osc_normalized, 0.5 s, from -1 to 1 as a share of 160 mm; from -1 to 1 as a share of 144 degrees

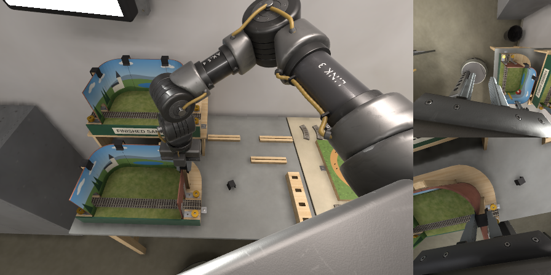R 447 -66 207, 0 0 -100, -37 -93 0, 23. L 330 401 498, 0 -1 -100, 82 -57 0, 31. Base. Head -20 52. Camera 120 -25 769, 58 -21 -79, -34 -94 0

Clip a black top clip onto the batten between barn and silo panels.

[0.000, 0.003, 0.007, 0.000, -0.001, 0.004, 0.28, 0.000, 0.000, 0.000, 0.000, 0.000, 0.000, 0.43, 0.000, 0.000, 0.000, 0.000, 0.000]
